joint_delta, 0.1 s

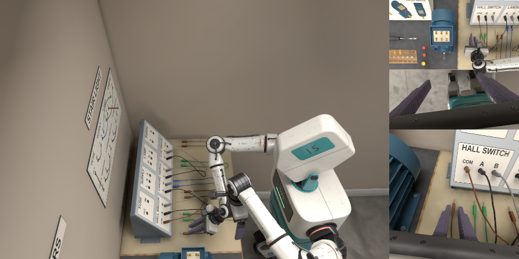R joints 85 19 -114 108 38 -81 115, 513 -79 858, 63 -12 -77, -18 -98 1, 20. L joints 138 23 -100 93 -45 98 -111, 365 74 1229, 0 0 -100, 0 -100 0, 128. Torso joints 388. Base. Camera 580 608 2427, -9 -64 -76, -99 17 -2

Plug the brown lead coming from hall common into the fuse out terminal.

R492500497483493513494500 L500500500500500500500500 B500500500
